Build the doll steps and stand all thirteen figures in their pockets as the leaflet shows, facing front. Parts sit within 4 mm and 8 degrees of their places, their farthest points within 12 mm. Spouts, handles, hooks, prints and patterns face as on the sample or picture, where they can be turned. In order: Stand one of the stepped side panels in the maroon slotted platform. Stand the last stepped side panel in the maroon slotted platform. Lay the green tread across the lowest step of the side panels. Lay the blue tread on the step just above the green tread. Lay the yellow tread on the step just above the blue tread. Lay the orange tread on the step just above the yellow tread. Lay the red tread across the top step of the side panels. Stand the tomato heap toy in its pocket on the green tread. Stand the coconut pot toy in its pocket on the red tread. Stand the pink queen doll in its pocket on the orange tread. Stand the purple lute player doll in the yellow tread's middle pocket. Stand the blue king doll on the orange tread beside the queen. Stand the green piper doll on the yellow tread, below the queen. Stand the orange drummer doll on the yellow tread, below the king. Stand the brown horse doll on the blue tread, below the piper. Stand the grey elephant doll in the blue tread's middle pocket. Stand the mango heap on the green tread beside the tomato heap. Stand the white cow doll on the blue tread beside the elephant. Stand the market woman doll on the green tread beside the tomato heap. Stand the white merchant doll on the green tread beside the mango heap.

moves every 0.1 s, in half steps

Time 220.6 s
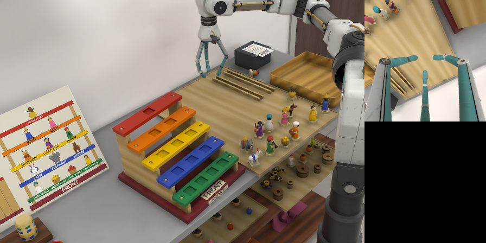C535 R511703616497600497405498530049t500469700i527515699m473515700e603644624

R596552632502470498500
R596552632502470498500
R596552632502470500500
R596552630504472500500
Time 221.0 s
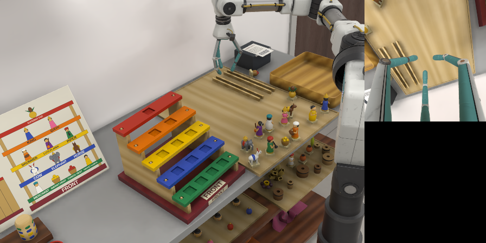C535 R526712638498600498401499514049t500469700i527515699m473515700e618648626

R598552632504472500500
R598552632504472498500
R598554632502472498500
R596554632502474498500
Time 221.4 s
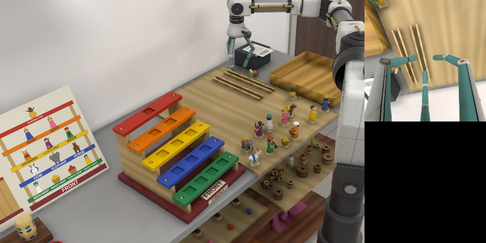C535 R541721660499600498400499499049t500469700i527515699m473515700e627650625

R596554632504476500500
R596556630504476500500
R596560628504476500500e490508504
R588566618504476500500e474508506
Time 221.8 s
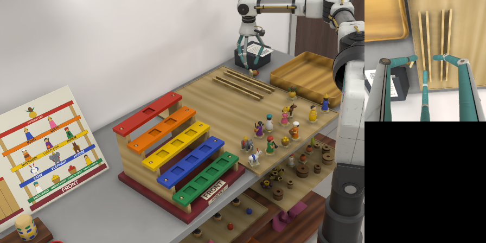C535 R556731682499600499401499485049t500469700i527515699m473515700e630652625

R578570603504478500500
R557564573504482498500
R535554543502488498500
R516536518
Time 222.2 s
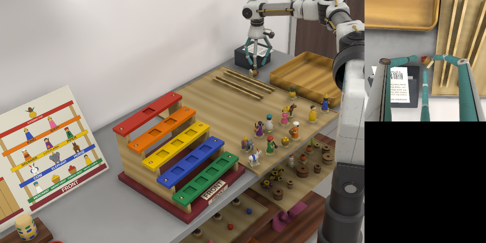C535 R567742696500600499403500475049t500469700i527515699m473515700e625653625

R506520504502496500500
hold
R504500496
hold
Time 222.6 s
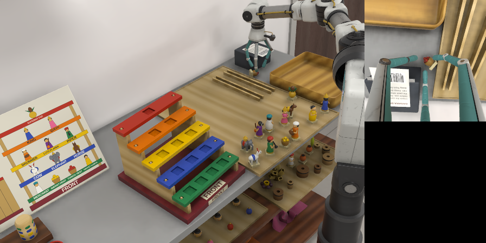C535 R567745697500600500404500473049t500469700i527515699m473515700e625654625

hold
hold
R500514494
R502530494
R502538494
